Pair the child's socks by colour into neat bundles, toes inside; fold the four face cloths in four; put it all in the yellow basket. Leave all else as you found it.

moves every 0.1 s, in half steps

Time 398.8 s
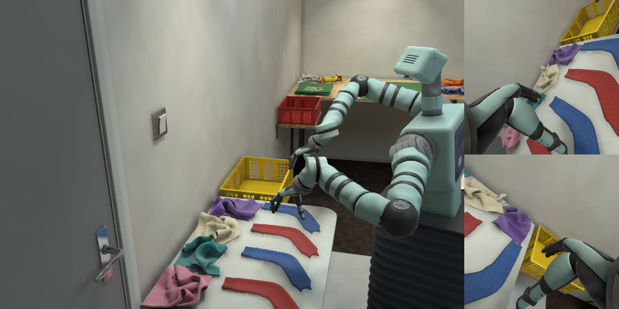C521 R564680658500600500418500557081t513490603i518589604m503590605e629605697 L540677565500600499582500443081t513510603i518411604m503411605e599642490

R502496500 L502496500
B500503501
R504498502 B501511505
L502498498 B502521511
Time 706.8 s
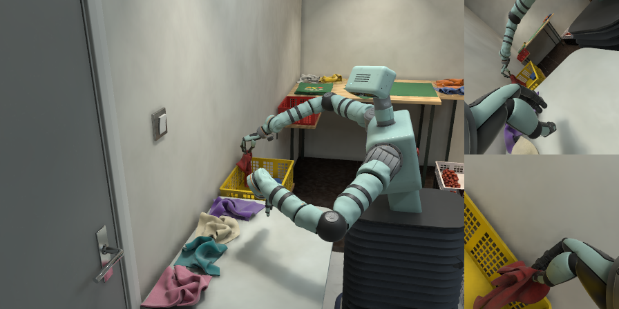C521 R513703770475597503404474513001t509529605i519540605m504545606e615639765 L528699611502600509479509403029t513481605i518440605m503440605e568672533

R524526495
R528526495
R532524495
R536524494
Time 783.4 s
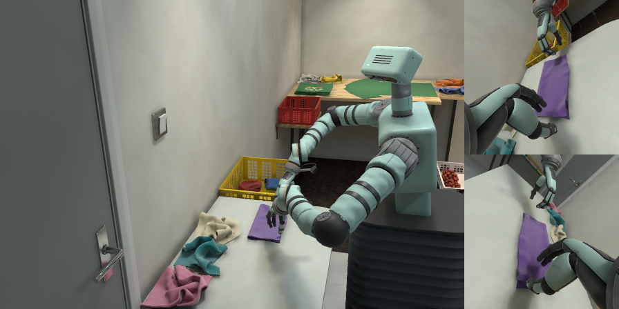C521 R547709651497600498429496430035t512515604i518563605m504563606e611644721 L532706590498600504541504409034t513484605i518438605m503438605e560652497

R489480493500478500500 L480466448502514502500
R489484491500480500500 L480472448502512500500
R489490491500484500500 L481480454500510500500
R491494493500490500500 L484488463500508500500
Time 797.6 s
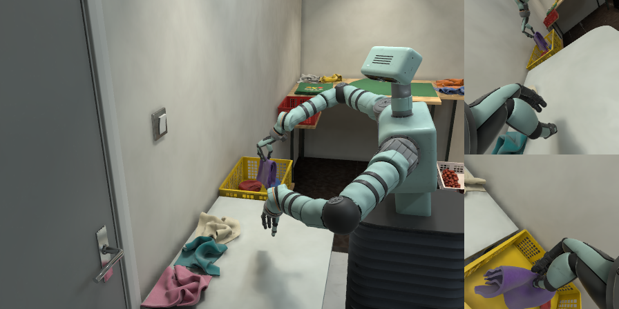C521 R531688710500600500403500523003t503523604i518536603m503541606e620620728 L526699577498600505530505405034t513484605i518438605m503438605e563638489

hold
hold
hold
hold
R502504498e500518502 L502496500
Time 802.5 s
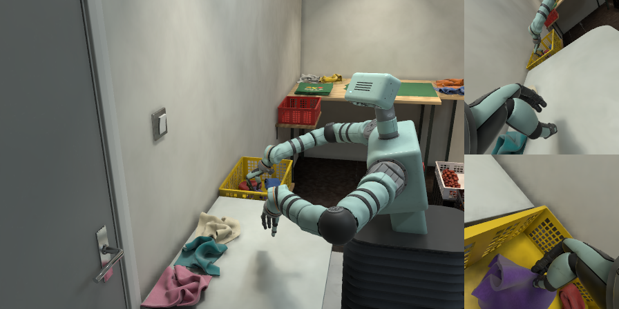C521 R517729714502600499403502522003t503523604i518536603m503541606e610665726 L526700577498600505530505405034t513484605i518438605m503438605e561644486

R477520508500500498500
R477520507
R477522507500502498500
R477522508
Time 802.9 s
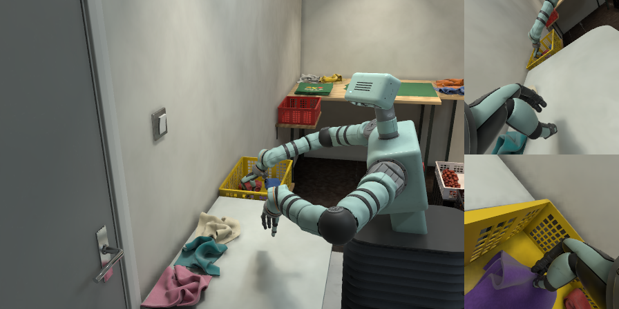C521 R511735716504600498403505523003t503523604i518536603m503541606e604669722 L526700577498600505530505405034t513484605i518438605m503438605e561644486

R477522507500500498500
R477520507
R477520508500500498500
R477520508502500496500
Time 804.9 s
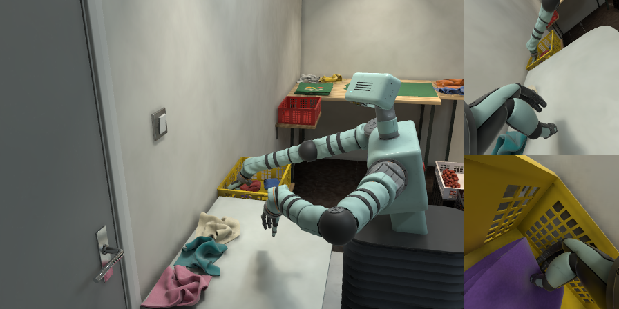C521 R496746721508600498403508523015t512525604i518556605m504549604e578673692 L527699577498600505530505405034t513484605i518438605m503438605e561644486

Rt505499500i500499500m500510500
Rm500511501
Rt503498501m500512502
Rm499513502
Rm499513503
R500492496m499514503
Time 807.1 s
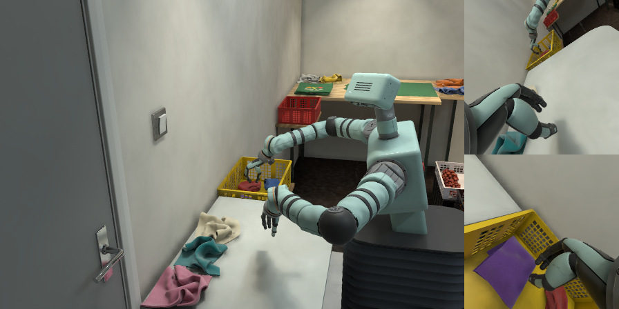C521 R519717719501600500403501523018t513524604i518554605m503555605e613658729 L526700577498600505530505405034t513484605i518438605m503438605e561644486

R534482500500500502500
R526486497
R516490498
hold
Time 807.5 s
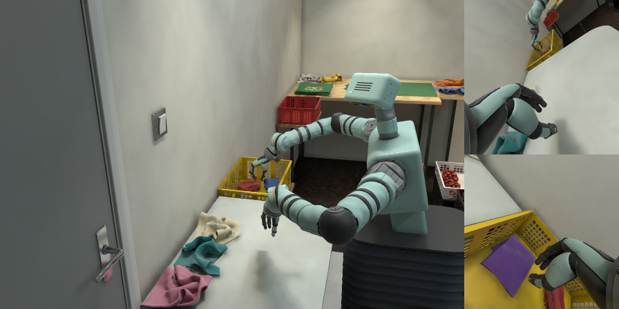C521 R525715719500600500403500523018t513524604i518554605m503555605e618655731 L526700577498600505530505405034t513484605i518438605m503438605e561644486

hold
hold
R498506498496502500500t500497500i500503500m500503500
R494514497492502503500
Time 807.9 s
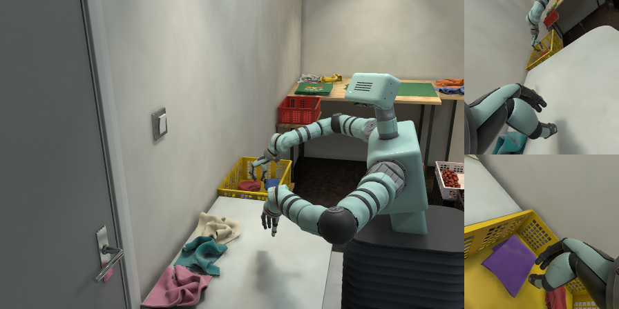C521 R524716718500600498403500524021t513523604i518556605m503556605e618656731 L526700577498600505530505405034t513484605i518438605m503438605e561644486

R491524495488504503500
R489530493484506504500
R489536493482508504500
R491540493482508504500
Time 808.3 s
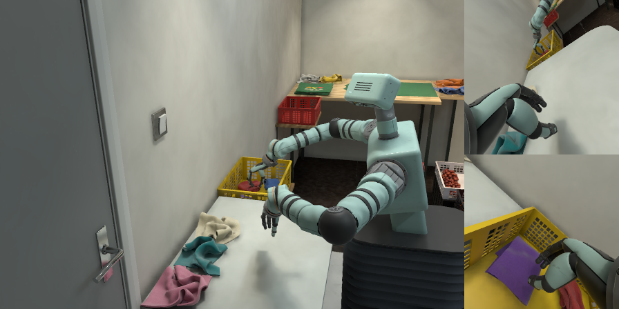C521 R521724717497599486404501529023t513521604i518557605m503558605e617661730 L526700577498600505530505405034t513484605i518438605m503438605e561644486

R495540492483508506500
R497542492485508506500
R499544492490504503500
R503544492
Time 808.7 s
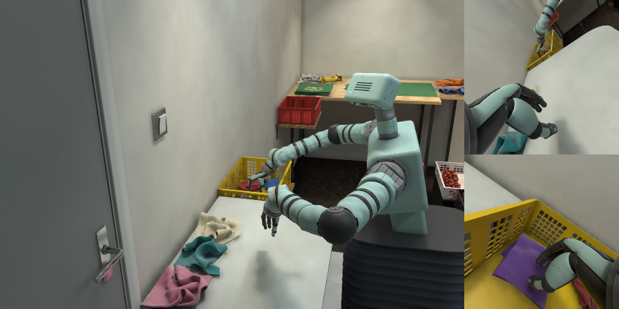C521 R520734715494597476405502532024t513521604i518557605m503558605e616668727 L526700577498600505530505405034t513484605i518438605m503438605e561644486

R505542491e491522489
R505544493
R504540496
R504534498
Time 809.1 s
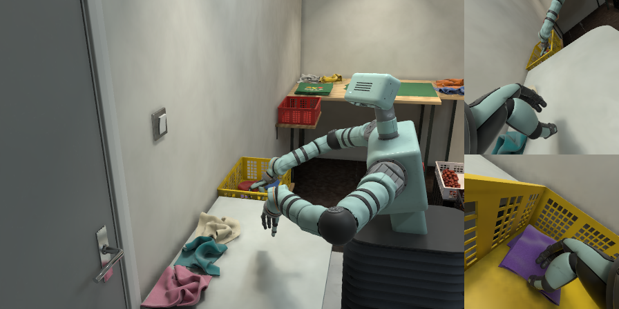C521 R521744714493597476405501532024t513521604i518557605m503558605e614673725 L526700577498600505530505405034t513484605i518438605m503438605e561644486

R502526500
R502520500
R504512500
hold
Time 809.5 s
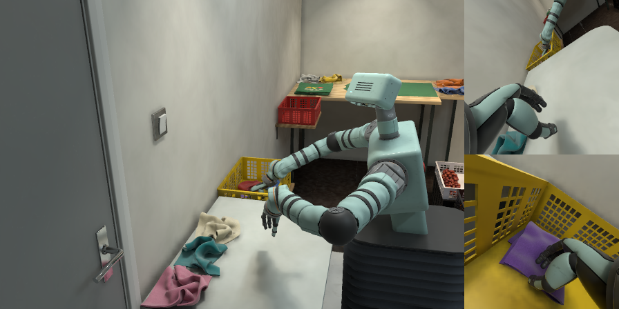C521 R521747714492597477405500532023t513521604i518557605m503557604e614675724 L527699577498600505530505405034t513484605i518438605m503438605e561644486

hold
hold
Rt500502500i500499500m500500501
Rt500504500i500496500m500497501
hold
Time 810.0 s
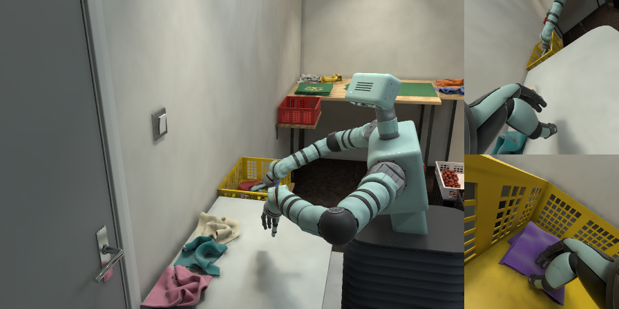C521 R520747714492597477405500532019t513524604i518555605m504555604e614676724 L526700577498600505530505405034t513484605i518438605m503438605e561644486

Rt500504500i500496500m500503501
Ri500496500
Rt500504500i500496500
Rt500504500i500495500
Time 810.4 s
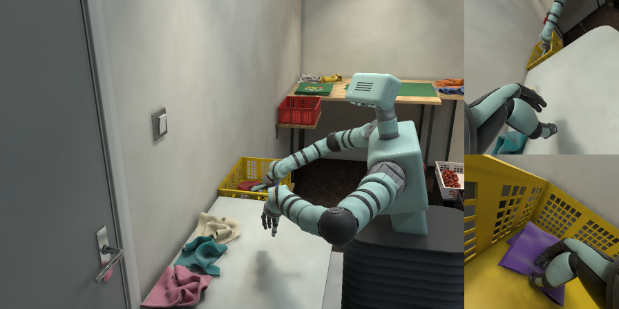C521 R521747714492597477405500533015t513526604i518552606m504555603e614676724 L527700577498600505530505405034t513484605i518438605m503438605e561644486

Rt500504500i500494500
Rt500505500
Rt500505500i499498499
Rt500506500
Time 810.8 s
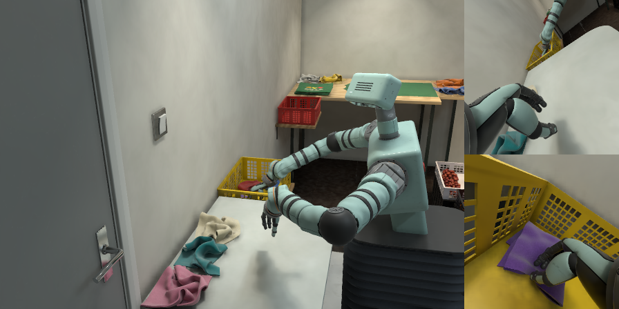C521 R521747714492597477405500533012t512529605i518552606m504556603e614676724 L526700577498600505530505405034t513484605i518438605m503438605e561644486

Rt500507499
Rt500508499
Rt501508499
Rt502509497i500493498m500501502
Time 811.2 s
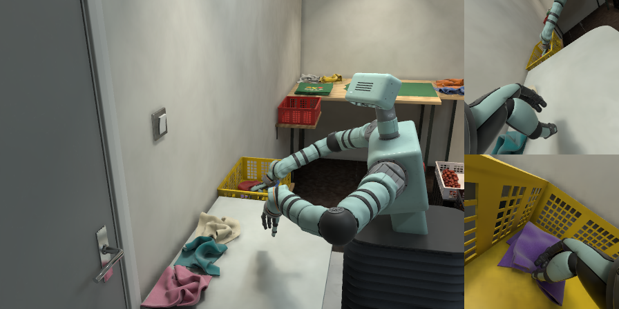C521 R521747714492597477405500533009t511533605i518552606m504556603e614676724 L527700577498600505530505405034t513484605i518438605m503438605e561644486

Rt503517494i499487496m500498501
Rt504522490i499483494m500496500
hold
hold
Rm500497500
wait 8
R502500498
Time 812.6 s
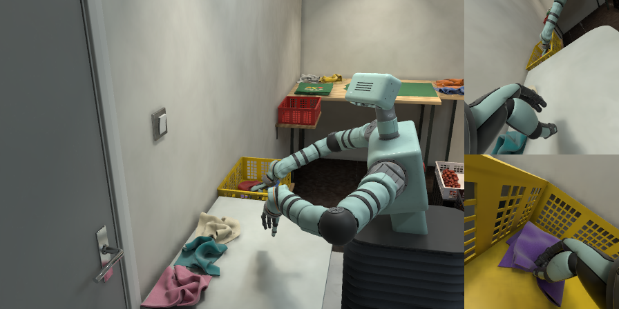C521 R521747714492597477405500533003t512536604i518550606m504554603e614676724 L526699577498600505530505405034t513484605i518438605m503438605e561644486

R500494500
R498484500
R498474500
R496466500502500500500i498485494m499498499
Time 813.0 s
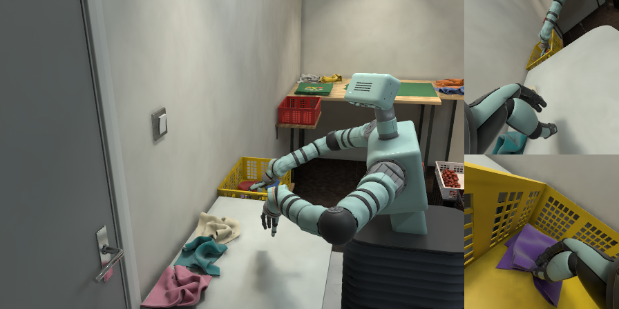C521 R520744714493597477405501533002t512536604i518550606m504553604e614674725 L526700577498600505530505405034t513484605i518438605m503438605e561644486

R492464501506500499500
R490464501508498497500
R490464501508498497500i500484494
R490464503510498497500
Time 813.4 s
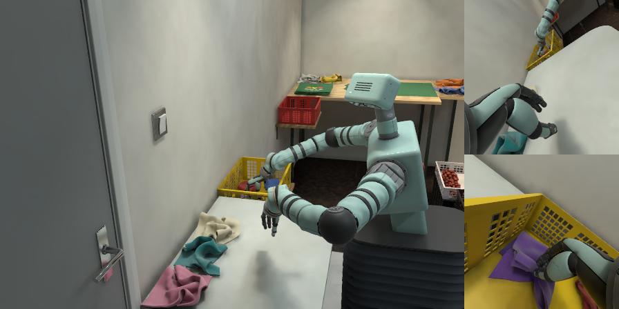C521 R517737715495598482405501532002t510537604i517550606m503553603e612670725 L526699577498600505530505405034t513484605i518438605m503438605e561644486

R490466503512498497500
R488468501510498499500
R490472501508498499500t504520491
R492476501506498499500
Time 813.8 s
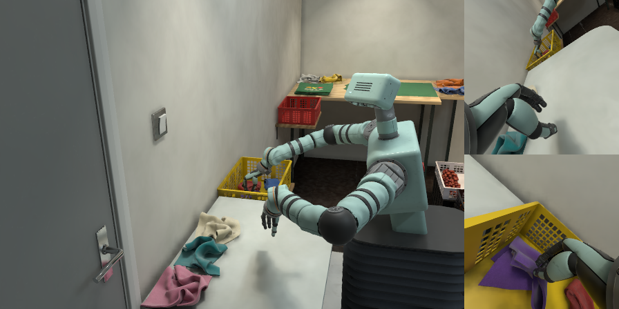C521 R515730716496599489405500530002t511536604i518550606m503553603e610667725 L526699577498600505530505405034t513484605i518438605m503438605e561644486

R494482501506498499500
hold
hold
hold
hold
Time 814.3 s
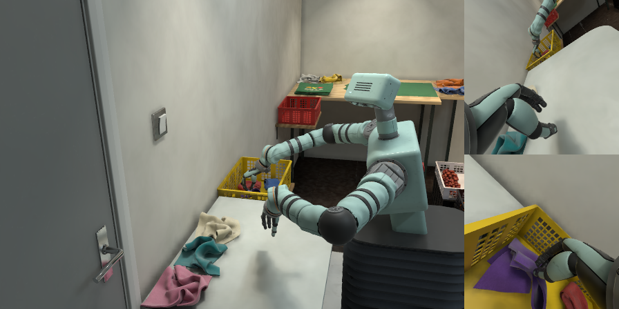C521 R514728716497600492404499530002t511536604i518550606m503553603e609666725 L526700577498600505530505405034t513484605i518438605m503438605e561644486

hold
hold
R498488500
R494476503502500500500
R494468503504500500500
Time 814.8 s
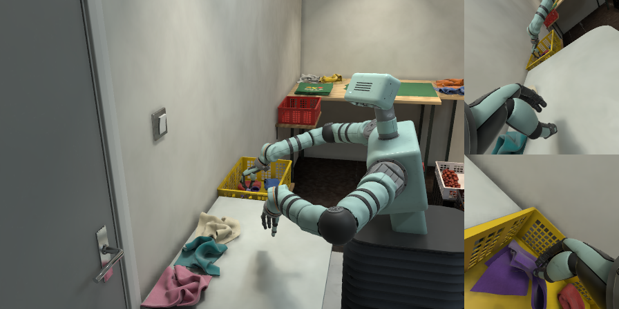C521 R513725716497600493404499530002t511536604i518550606m503553603e608665725 L526700577498600505530505405034t513484605i518438605m503438605e561644486

R494462503506500499500
R496454502506500501500
R498452502506500501500
R498450502506500501500
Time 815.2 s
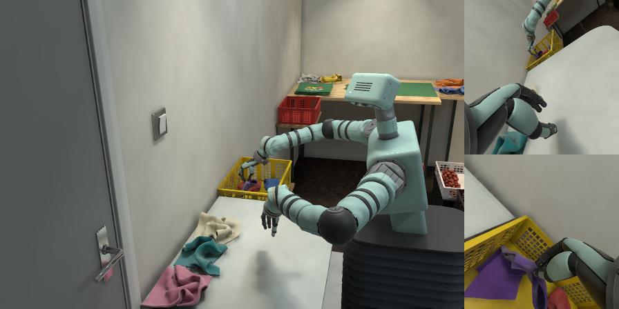C521 R511716717496600498405497530002t511536604i518550606m503553603e608661726 L526700577498600505530505405034t513484605i518438605m503438605e561644486

R500450502506500501500e494472503
R504452502506500501500
R508452501
R512452501502500502500
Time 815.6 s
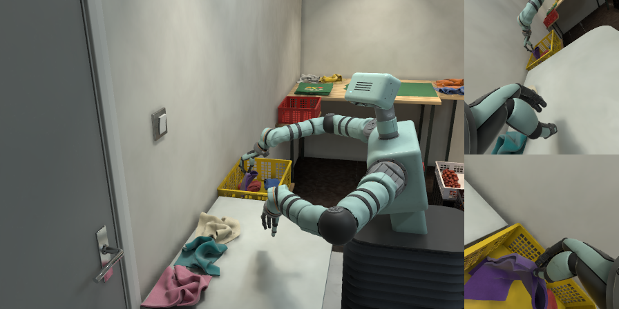C521 R512705718495600501405495529002t511536604i518550606m503553603e609655728 L526700577498600505530505405034t513484605i518438605m503438605e561644486

R516452498
R520452498500500502500
R524452495500500504500
R526454495500500504500
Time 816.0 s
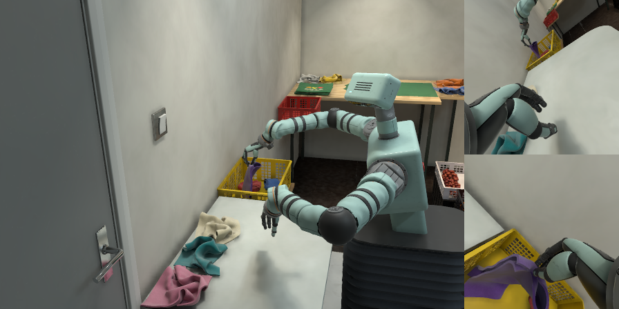C521 R516695717493600502405492530002t511536604i518550606m503553604e613649730 L526700577498600505530505405034t513484605i518438605m503438605e561644486

R527456493500500502500
R529460493500500502500
R529464493
R529468491
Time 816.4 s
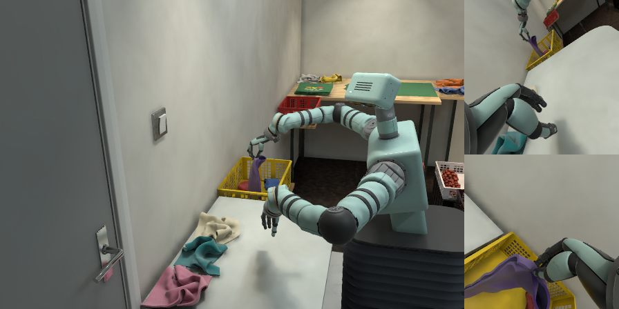C521 R522687715491600503405491530002t511537604i518550606m503553604e619644732 L526700577498600505530505405034t513484605i518438605m503438605e561644486

R529472491
R525478493
R519484494
R512490495
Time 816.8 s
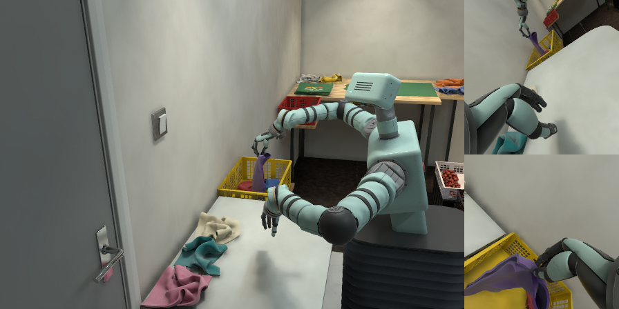C521 R527684714491600503405491530002t511537604i518550606m503553604e623641733 L526700577498600505530505405034t513484605i518438605m503438605e561644486

hold
hold
hold
hold
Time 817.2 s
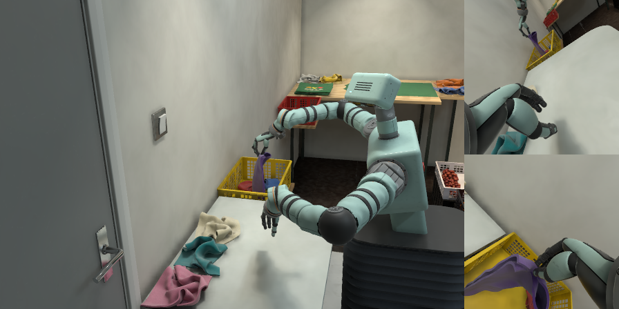C521 R527684714491600502405491530002t511537604i518550606m503553604e623641733 L526700577498600505530505405034t513484605i518438605m503438605e561644486

hold
hold
R502496500
hold
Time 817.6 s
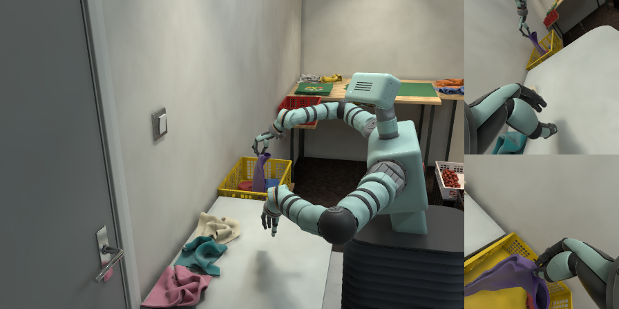C521 R527684714491600502405491529002t511537604i518550606m503553604e623641733 L526700577498600505530505405034t513484605i518438605m503438605e561644486

hold
hold
hold
hold
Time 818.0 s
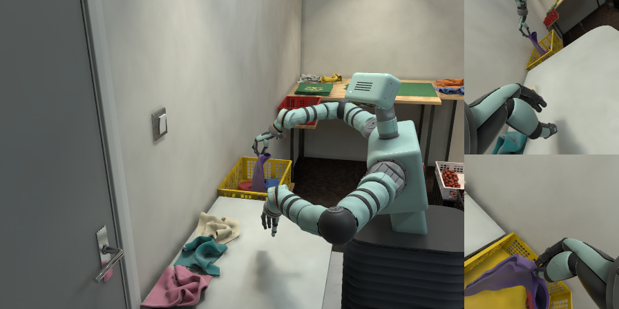C521 R527684714491600502405491530002t511537604i518550606m503553604e623641733 L526700577498600505530505405034t513484605i518438605m503438605e561644486

hold
hold
hold
hold
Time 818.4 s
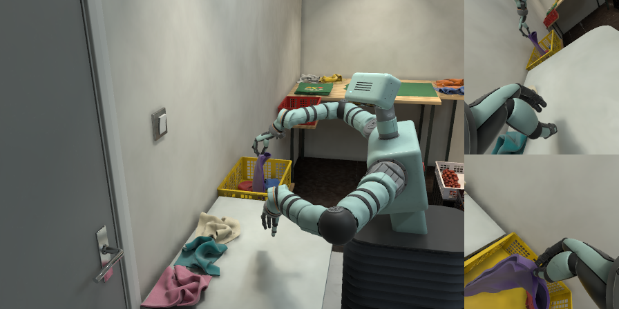C521 R527684714491600502405491530002t511537604i518550606m503553604e623641733 L526700577498600505530505405034t513484605i518438605m503438605e561644486

hold
hold
hold
hold
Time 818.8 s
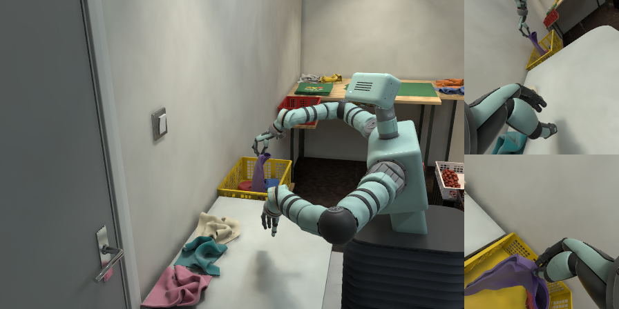C521 R527684714491600502405491530002t511537604i518550606m503553604e623641733 L526700577498600505530505405034t513484605i518438605m503438605e561644486

hold
hold
hold
hold
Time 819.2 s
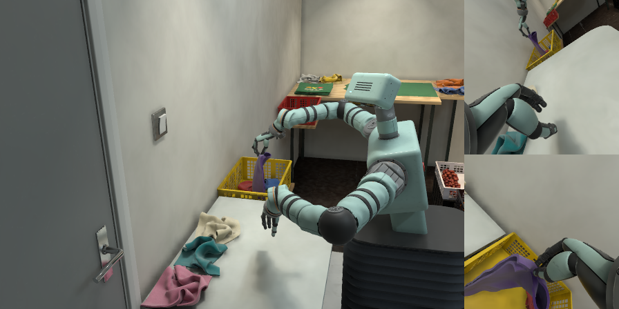C521 R527684714491600502405491530002t511537604i518550606m503553604e623641733 L526700577498600505530505405034t513484605i518438605m503438605e561644486

hold
R502502498
R503510494500500502500
R503518494
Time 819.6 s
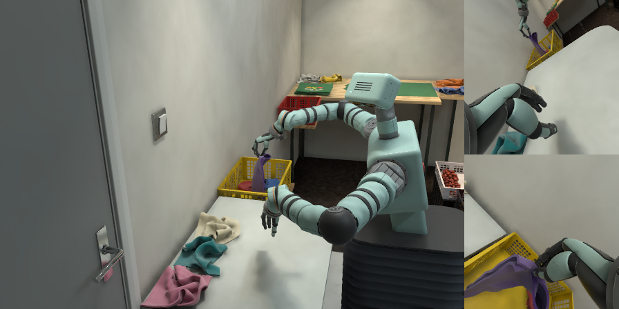C521 R527686713491600502405490529002t511537604i518550606m503553604e623641733 L526700577498600505530505405034t513484605i518438605m503438605e561644486

R503522494500500502500
R500524496502500504500
R496526498502500504500
R492526501500500504500
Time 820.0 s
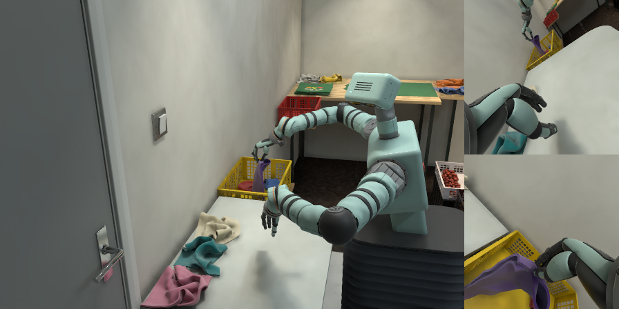C521 R526692713488599504405488529002t511537604i518550606m503553604e623645733 L526700577498600505530505405034t513484605i518438605m503438605e561644486

R486524503501500506500
R480524504503500506500
R476522505
R479522506500500504500m501497499
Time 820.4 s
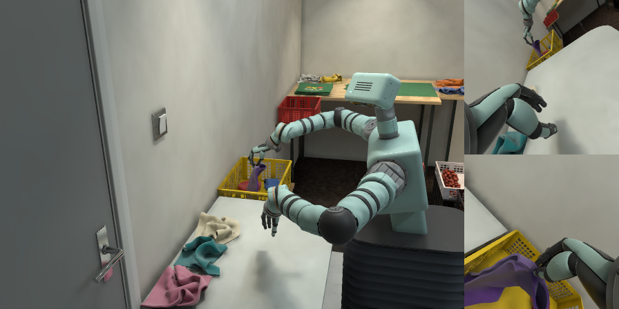C521 R521698714486599504406485529002t511537604i518550606m503553604e620649732 L526700577498600505530505405034t513484605i518438605m503438605e561644486

R479524506501500506500
R481524506503500506500
R481522506503500506500
R482522504
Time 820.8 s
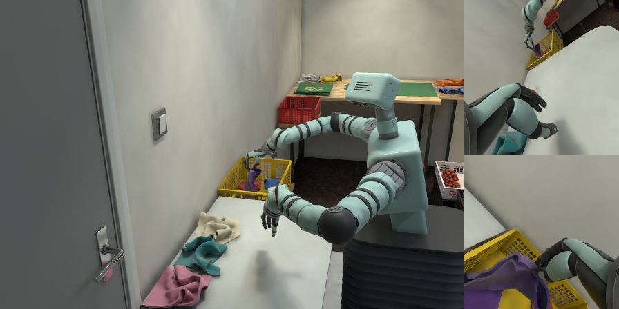C521 R516704715482598505406481529002t511537604i518550606m504553604e617654731 L526700577498600505530505405034t513484605i518438605m503438605e561644486

R482522504500500504500
R483522506503500506500
R482524504e481518490
R480522504500500504500e479518488
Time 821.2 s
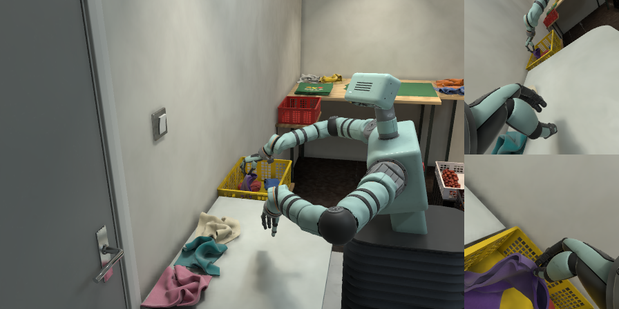C521 R512710717480598506407479529002t511537604i518550606m504553604e614659729 L526700577498600505530505405034t513484605i518438605m503438605e561644486

R480522504501500506500e483520488
R483522506
R484524504502500504500
R482524504502500504500
